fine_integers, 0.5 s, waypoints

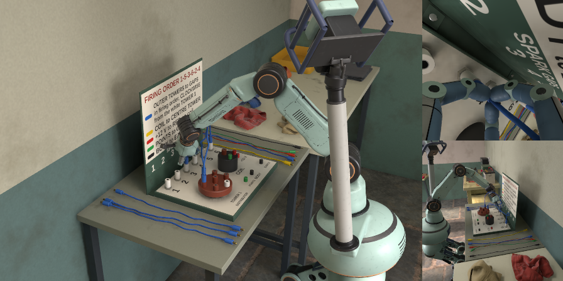R 586 2 98, 37 -47 -80, 7 -84 53, 5, tips 0 -11 130, 4 3 133, -14 7 131. Base. Camera -289 1432 1048, 41 -78 -47, -88 -47 0
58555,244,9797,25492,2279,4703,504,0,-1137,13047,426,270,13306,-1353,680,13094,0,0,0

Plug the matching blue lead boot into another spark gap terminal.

58607,105,9013,25489,2280,4661,0,0,-547,12742,-977,-524,12245,-155,78,12441,10,-18,-7
